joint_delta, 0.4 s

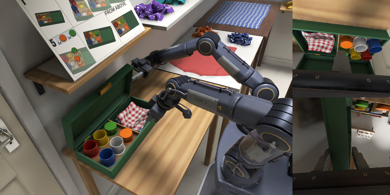R joints -12 58 -22 59 94 82 -131, 662 14 195, 17 98 4, -95 17 -26, 49. L joints -23 -8 -8 116 -36 48 28, 425 226 190, 54 0 -84, 0 100 0, 0. Torso joints 331. Base. Camera 93 744 802, 42 -65 -64, -87 -49 -8

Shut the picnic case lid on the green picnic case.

R503499501493481529470500 B500500500
